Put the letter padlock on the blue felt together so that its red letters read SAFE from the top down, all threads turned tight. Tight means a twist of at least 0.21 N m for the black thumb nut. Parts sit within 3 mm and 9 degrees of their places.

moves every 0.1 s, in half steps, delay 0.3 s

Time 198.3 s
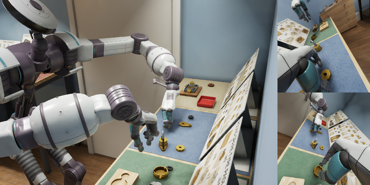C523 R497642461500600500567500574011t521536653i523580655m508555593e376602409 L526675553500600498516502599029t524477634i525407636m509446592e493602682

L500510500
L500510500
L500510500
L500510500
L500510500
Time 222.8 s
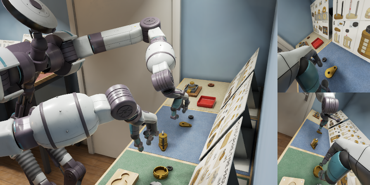C523 R497642461500600500567500574011t521536653i523580655m508555593e376602409 L544669554500600501450501414029t524476634i525407636m509445593e512575636

hold
hold
hold
L502502499
L503504498
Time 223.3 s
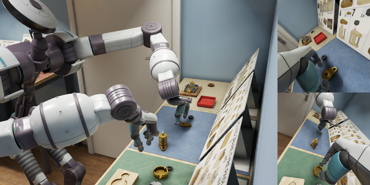C523 R496641461500600500567500574011t521536653i523580655m508555593e376602409 L545674556500600501452501412029t524476634i525407636m509445593e513579635

L506506499502498499500
L506506499
L506506499
L505508497499500498500e501496497
L503508498
L502508499
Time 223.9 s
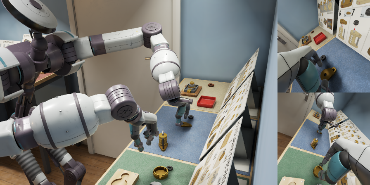C523 R497642461500600500567500574011t521536653i523580655m508555593e376602409 L546675555501600502453502412029t524476634i525407636m509445593e513580633

L502506499
L500510500
L500510500
L500510500
L500510500
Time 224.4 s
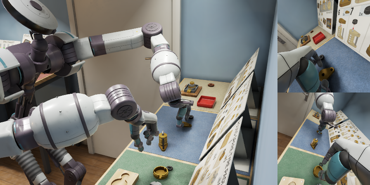C523 R496641461500600500567500574011t521536653i523580655m508555593e376603409 L547678555501600502453502412029t524476634i525407636m509445593e513580632

L500510500
L500510500
L500510500
L500500500
hold
